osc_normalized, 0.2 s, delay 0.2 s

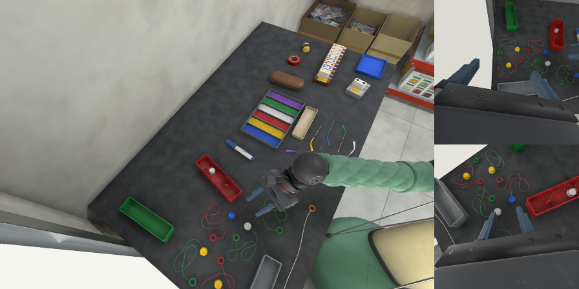R 584 -336 93, 68 10 -72, 20 -98 6, 42. L 720 -73 177, 44 -64 -63, -86 -50 -10, 110. Camera 709 -199 782, -9 -48 -87, -96 27 -5

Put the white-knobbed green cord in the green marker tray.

[0.032, 0.033, -0.065, 0.029, -0.012, -0.012, 0.24, 0.005, -0.004, -0.004, 0.000, 0.000, 0.000, -1.00]
